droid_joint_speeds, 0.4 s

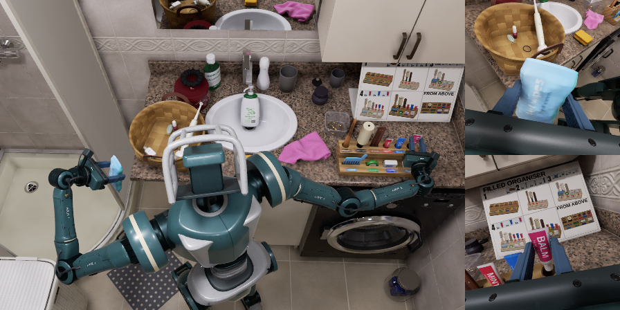R joints -41 43 110 40 -69 67 -85, -18 -869 1010, 79 -61 -8, -62 -79 -1, 27. L joints 28 48 -2 119 -78 93 -34, 397 200 1086, 14 -77 -62, -98 -18 0, 61. Torso joints 416. Base. Camera -460 182 2327, 48 -25 -84, -49 -87 -2

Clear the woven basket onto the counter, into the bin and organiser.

[0.02, 0.03, 0.00, -0.11, 0.02, 0.02, -0.09, 0.79, 0.00, 0.00, 0.00, 0.00, 0.00, 0.00, 0.00, 0.46, 0.000, 0.000, 0.000, 0.000]
